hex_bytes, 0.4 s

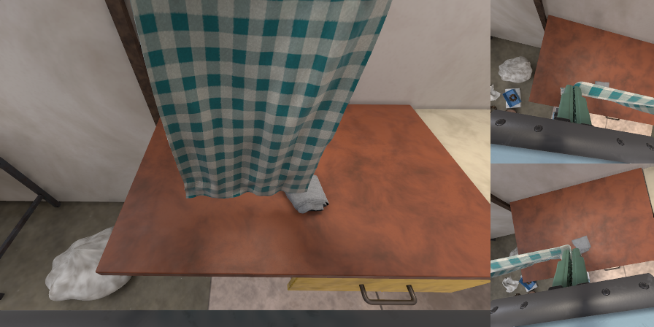R 141 -20 279, 0 90 44, 100 1 0, 4. L -107 -25 281, 0 90 43, 100 0 -1, 1. Base. Head 0 50. Camera 1343, 0 77 64, 100 0 0

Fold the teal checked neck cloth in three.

800800800800800800F21800800800800800800FD57245EB800800800
